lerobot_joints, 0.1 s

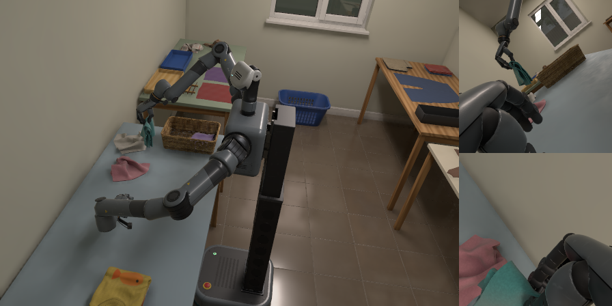R joints 125 75 -145 114 84 -14 37, 607 -249 1045, 1 0 -100, 90 43 1, 5, tips 14 29 124, 24 50 125, 6 52 126, -13 49 122. L joints 39 63 -55 70 153 -71 -105, 524 239 878, 2 -54 -84, -3 84 -54, 40, tips 17 -19 124, 26 -75 124, 6 -75 125, -15 -75 121. Torso joints 711. Base. Camera -18 1423 2098, 7 -82 -57, -98 -15 9
{"right_j1.pos": 124.8, "right_j2.pos": 74.9, "right_j3.pos": -144.8, "right_j4.pos": 114.2, "right_j5.pos": 84.4, "right_j6.pos": -14.4, "right_j7.pos": 37.2, "right_grip.pos": 6, "right_thumb_x.pos": 13.7, "right_thumb_y.pos": 28.8, "right_thumb_z.pos": 123.7, "right_index_x.pos": 23.7, "right_index_y.pos": 49.7, "right_index_z.pos": 124.6, "right_middle_x.pos": 5.6, "right_middle_y.pos": 51.7, "right_middle_z.pos": 126.2, "right_ring_x.pos": -12.7, "right_ring_y.pos": 49.2, "right_ring_z.pos": 121.5, "left_j1.pos": 39.1, "left_j2.pos": 63.1, "left_j3.pos": -54.7, "left_j4.pos": 70.1, "left_j5.pos": 152.6, "left_j6.pos": -70.7, "left_j7.pos": -104.8, "left_grip.pos": 41, "left_thumb_x.pos": 16.5, "left_thumb_y.pos": -18.6, "left_thumb_z.pos": 123.8, "left_index_x.pos": 26.1, "left_index_y.pos": -75.0, "left_index_z.pos": 124.5, "left_middle_x.pos": 5.6, "left_middle_y.pos": -75.0, "left_middle_z.pos": 124.7, "left_ring_x.pos": -15.1, "left_ring_y.pos": -75.4, "left_ring_z.pos": 120.9, "t1.pos": 711.1, "forward.pos": 0.0, "left.pos": 0.0, "turn_left.pos": 0.0}

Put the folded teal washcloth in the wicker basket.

{"right_j1.pos": 117.9, "right_j2.pos": 84.6, "right_j3.pos": -138.2, "right_j4.pos": 113.4, "right_j5.pos": 75.7, "right_j6.pos": -18.5, "right_j7.pos": 41.2, "right_grip.pos": 1, "right_thumb_x.pos": 19.8, "right_thumb_y.pos": 61.8, "right_thumb_z.pos": 110.7, "right_index_x.pos": 21.8, "right_index_y.pos": 30.6, "right_index_z.pos": 115.0, "right_middle_x.pos": 5.6, "right_middle_y.pos": 38.8, "right_middle_z.pos": 119.2, "right_ring_x.pos": -12.7, "right_ring_y.pos": 47.9, "right_ring_z.pos": 120.6, "left_j1.pos": 39.1, "left_j2.pos": 63.1, "left_j3.pos": -54.7, "left_j4.pos": 70.2, "left_j5.pos": 152.6, "left_j6.pos": -70.6, "left_j7.pos": -104.8, "left_grip.pos": 41, "left_thumb_x.pos": 16.7, "left_thumb_y.pos": -18.8, "left_thumb_z.pos": 123.7, "left_index_x.pos": 26.5, "left_index_y.pos": -75.0, "left_index_z.pos": 124.4, "left_middle_x.pos": 5.6, "left_middle_y.pos": -74.3, "left_middle_z.pos": 124.7, "left_ring_x.pos": -15.1, "left_ring_y.pos": -74.9, "left_ring_z.pos": 120.9, "t1.pos": 711.1, "forward.pos": -0.1, "left.pos": 0.0, "turn_left.pos": 0.0}
